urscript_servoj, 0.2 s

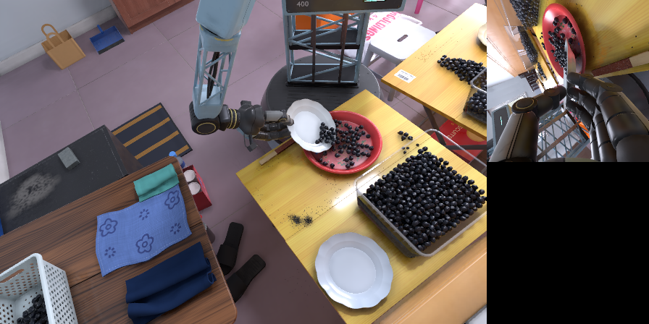R joints 10 63 -24 109 47 79 10, 462 -84 122, -38 75 -54, -6 -61 -79, 0, tips 0 -14 176, 30 6 177, 0 9 178, -30 7 177. Torso joints 357. Camera 1063 55 896, -48 -27 -84, -22 96 -18
servoj([0.1682, 1.1021, -0.4216, 1.9044, 0.8199, 1.3828, 0.1791])
rq_move(255)
set_thumb([0.000, -0.014, 0.176])
set_index([0.030, 0.006, 0.177])
set_middle([0.000, 0.009, 0.178])
set_ring([-0.030, 0.007, 0.177])
set_torso([0.357])

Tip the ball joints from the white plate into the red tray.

servoj([0.1476, 1.0863, -0.4329, 1.9162, 0.8181, 1.3711, 0.2052])
set_thumb([0.000, 0.011, 0.162])
set_index([0.030, -0.004, 0.173])
set_middle([0.000, -0.004, 0.172])
set_ring([-0.030, -0.006, 0.171])
